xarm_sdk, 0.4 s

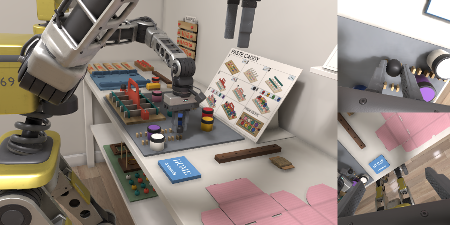R 420 -200 408, 0 0 -100, -19 -98 0, 110. L 402 100 61, 0 0 -100, -97 -24 -1, 26. Base. Camera 131 -798 487, 23 90 -37, 97 -23 6
right.set_servo_cartesian([419.8, -200.1, 407.7, -179.8, 0.1, -10.9])
right.set_gripper_position(850)
left.set_servo_cartesian([402.3, 99.9, 61.0, -179.7, 0.1, -76.0])
left.set_gripper_position(205)
base.move(0.0, 0.0, 0.0)

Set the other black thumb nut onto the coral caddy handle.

right.set_servo_cartesian([419.7, -199.9, 407.5, -179.8, 0.1, -10.9])
left.set_servo_cartesian([368.6, 171.5, 83.6, -180.0, -0.1, -54.2])
left.set_gripper_position(3)
base.move(-0.2, 0.0, 0.0)
